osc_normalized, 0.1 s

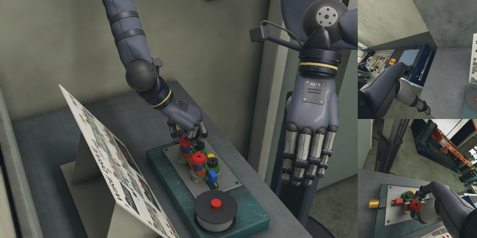R 253 -324 1005, 0 0 -100, -15 99 0, 28, tips 15 24 125, 24 68 125, 6 68 125, -10 43 56, -22 42 51. L 502 -78 1239, 0 0 -100, -100 0 0, 96, tips 15 12 123, 21 -106 124, 4 -106 125, -13 -107 122, -28 -104 102. Camera 1074 -126 1739, -76 -20 -62, -26 97 0

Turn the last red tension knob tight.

[-0.007, -0.002, 0.001, 0.001, 0.001, 0.325, 0.32, -0.002, -0.009, 0.001, -0.002, 0.013, 0.000, -0.001, 0.014, 0.000, 0.000, 0.000, 0.000, 0.000, 0.000, 0.000, 0.000, 0.000, 0.000, 0.000, 0.000, 0.000, -1.00, 0.000, 0.000, 0.000, 0.000, 0.000, 0.000, 0.000, 0.000, 0.000, 0.000, 0.000, 0.000, 0.000, 0.000, 0.000]
